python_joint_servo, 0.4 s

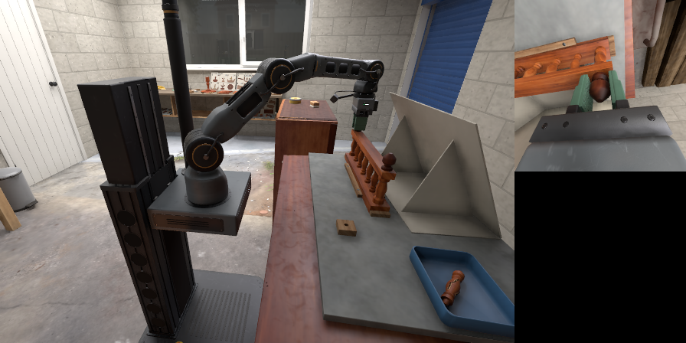R joints -25 42 53 -1 85 28, 581 242 160, 1 -1 -100, 6 100 -1, 28. Torso joints 497. Base. Camera 316 -665 398, -12 89 -44, 99 13 0
arm.servo_j([-0.439, 0.728, 0.929, -0.013, 1.479, 0.496])
arm.gripper.move(0.028)
torso.move(0.497)
base.move(0.000, 0.000, 0.000)

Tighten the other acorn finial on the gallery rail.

arm.servo_j([-0.437, 0.723, 0.938, 0.000, 1.469, 1.363])
arm.gripper.move(0.000)
